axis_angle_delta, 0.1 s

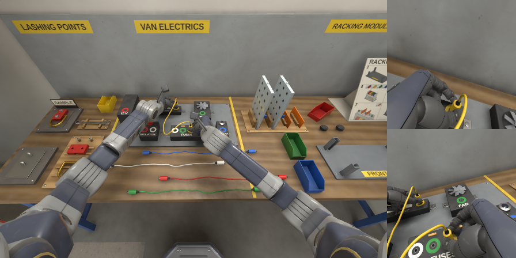R 594 9 75, 36 62 -69, 88 -48 2, 2, tips 16 37 124, 16 61 126, 7 45 63, -10 43 56, -22 42 51. L 759 95 63, 39 -64 -67, -86 -51 -1, 2, tips 16 -35 124, 19 -60 126, 7 -45 63, -10 -43 56, -22 -42 51. Base. Head 0 49. Camera 110 0 615, 66 0 -75, 0 -100 0

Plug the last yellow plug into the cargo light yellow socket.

right position: -0.1 0.1 -1.3; rotation: -0.44 0.90 0.00 1.1; gripper: 0.0; thumb: 0.1 2.1 -0.8; index: 0.3 -2.2 -0.8; middle: 0.0 0.0 0.0; ring: 0.0 0.0 0.0; little: 0.0 0.0 0.0
left position: 0.0 0.0 -1.0; rotation: 0.29 0.91 0.30 1.7; gripper: 0.0; thumb: 0.1 -2.0 -0.8; index: 0.1 2.2 -0.8; middle: 0.0 0.0 0.0; ring: 0.0 0.1 0.0; little: 0.0 0.0 0.0
base: 0.0 0.0 0.0
head: 0.1 0.0
